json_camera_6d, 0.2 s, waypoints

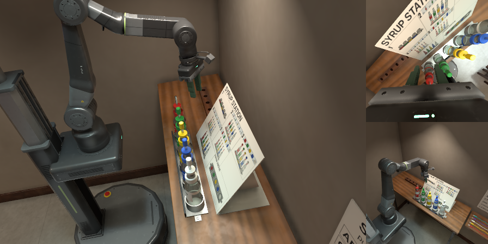R 49 -118 1048, 20 78 60, -49 61 -63, 38. Base. Camera 892, -11 -75 -65
{"arm": {"position": [0.049, -0.118, 1.048], "rotation": [0.850, 0.168, -0.500, -0.489, 0.607, -0.627], "gripper": 0.038}, "base": [0.000, 0.000, 0.000]}

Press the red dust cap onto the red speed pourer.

{"arm": {"position": [0.089, -0.144, 1.078], "rotation": [0.766, 0.242, -0.596, -0.610, 0.567, -0.553], "gripper": 0.038}, "base": [0.000, 0.000, 0.000]}
